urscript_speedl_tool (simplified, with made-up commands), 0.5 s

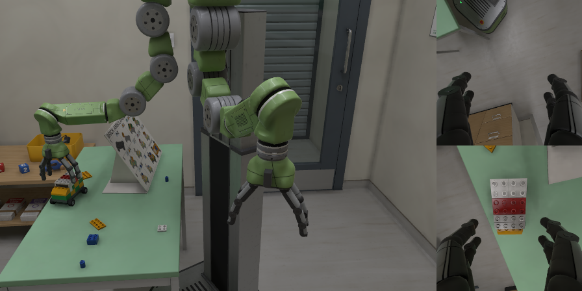R -618 669 1253, 0 100 2, 98 0 -19, 108, tips 19 -62 149, 18 62 149, -18 63 149, -18 -63 149. L 104 441 632, 0 100 0, 96 0 -28, 126, tips 18 74 147, 18 -74 147, -18 -74 147, -18 74 147. Base. Camera 1507, 0 40 92, 100 0 0

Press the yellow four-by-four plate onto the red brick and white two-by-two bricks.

right: speedl(in_tool([0.000, 0.000, 0.000, 0.00, 0.00, 0.00]), a=5)
right: rq_move(0)
right: set_thumb([0.000, -0.005, -0.002])
right: set_index([0.000, 0.004, -0.002])
right: set_middle([0.000, 0.004, -0.002])
right: set_ring([0.000, -0.004, -0.002])
left: speedl(in_tool([0.000, 0.000, 0.000, 0.00, 0.00, 0.00]), a=5)
left: rq_move(0)
left: set_thumb([0.000, 0.000, 0.000])
left: set_index([0.000, 0.000, 0.000])
left: set_middle([0.000, 0.000, 0.000])
left: set_ring([0.000, 0.000, 0.000])
set_base([0.000, 0.000, 0.000])
